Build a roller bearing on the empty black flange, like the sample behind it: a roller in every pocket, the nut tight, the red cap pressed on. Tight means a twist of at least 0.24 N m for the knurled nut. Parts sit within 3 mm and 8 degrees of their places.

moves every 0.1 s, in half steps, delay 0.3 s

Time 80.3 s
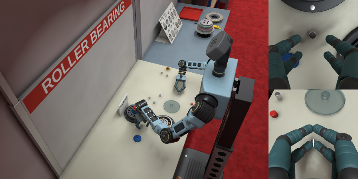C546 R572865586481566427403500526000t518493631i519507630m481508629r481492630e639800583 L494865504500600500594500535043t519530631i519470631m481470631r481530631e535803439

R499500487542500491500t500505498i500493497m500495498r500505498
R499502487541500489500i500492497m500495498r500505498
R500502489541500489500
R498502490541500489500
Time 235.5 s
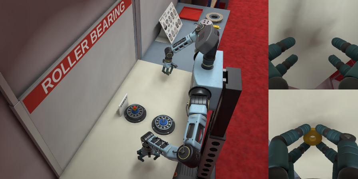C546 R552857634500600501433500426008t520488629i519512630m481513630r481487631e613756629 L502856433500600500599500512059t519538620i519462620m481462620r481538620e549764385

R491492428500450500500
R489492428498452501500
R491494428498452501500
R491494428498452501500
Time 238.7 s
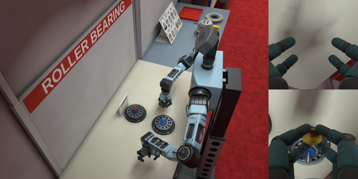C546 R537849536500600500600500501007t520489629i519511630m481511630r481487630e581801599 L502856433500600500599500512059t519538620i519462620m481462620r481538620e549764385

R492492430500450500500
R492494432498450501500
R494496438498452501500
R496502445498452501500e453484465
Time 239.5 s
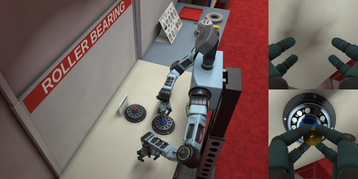C546 R534848512500600500581500558007t520489629i519511630m481511630r481487630e564801583 L502856433500600500599500512059t519538620i519462620m481462620r481538620e549764385

hold
hold
hold
hold
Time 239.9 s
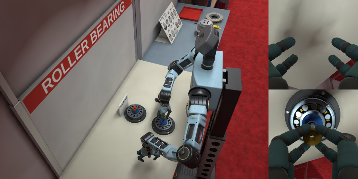C546 R533848509500600500575500567007t520489629i519511630m481511630r481487630e560799581 L502856433500600500599500512059t519538620i519462620m481462620r481538620e549764385

hold
R503500503
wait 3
R502504499502492499500
R501510498502486499500
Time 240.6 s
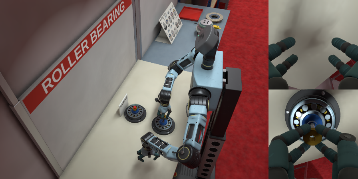C546 R533848509500600500575501567007t520489629i519511630m481511630r481487630e560799582 L502856433500600500599500512059t519538620i519462620m481462620r481538620e549764385

R499510498502486499500
hold
hold
hold
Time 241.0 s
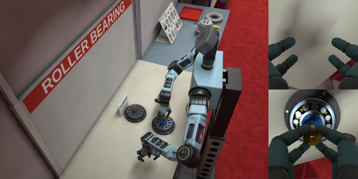C546 R533850509500600500571500570007t520489629i519511630m481511630r481487630e559799581 L502856433500600500599500512059t519538620i519462620m481462620r481538620e549764385

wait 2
R505502503
R505506503
R505510503
R502512501
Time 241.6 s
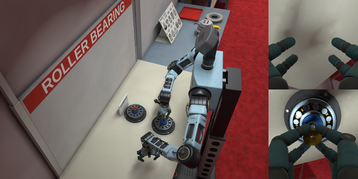C546 R533850509500600501570499572007t520489629i519511630m481511630r481487630e559798581 L502856433500600500599500512059t519538620i519462620m481462620r481538620e549764385

R502514501
R502514501
R502514501
R502514501
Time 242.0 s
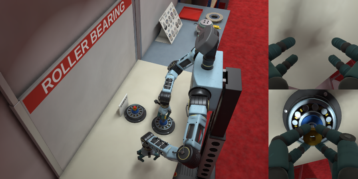C546 R533852509500600501570499572007t520489629i519511630m481511630r481487630e559799581 L502856433500600500599500512059t519538620i519462620m481462620r481538620e549764385

R502512501
R502512501
R502512501
R502512501
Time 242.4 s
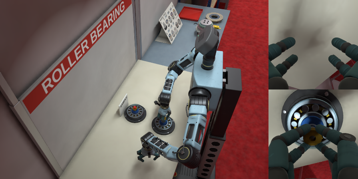C546 R533854509500600501570499572007t520489629i519511630m481511630r481487630e560799581 L502856433500600500599500512059t519538620i519462620m481462620r481538620e549764385

R502508501
hold
hold
R503502503500528500500
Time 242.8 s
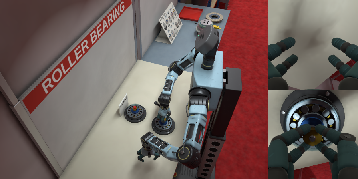C546 R533857509500600501570499572007t520489629i519511630m481511630r481487630e560800580 L502856433500600500599500512059t519538620i519462620m481462620r481538620e549764385

R502502501500558500500
R502502501501594502500
R502502501501618502500e544534478
R502502501501632502500
R502502501501638502500
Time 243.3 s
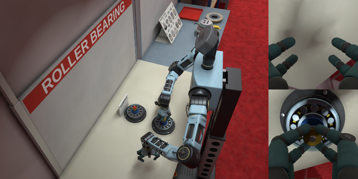C546 R533857509501600500578499562007t520489629i519511630m481511630r481487630e561801580 L502856433500600500599500512059t519538620i519462620m481462620r481538620e549764385

R502502501500640500500
R502502501500640500500
R501502504500640500500e557530456
R503502503502640501500
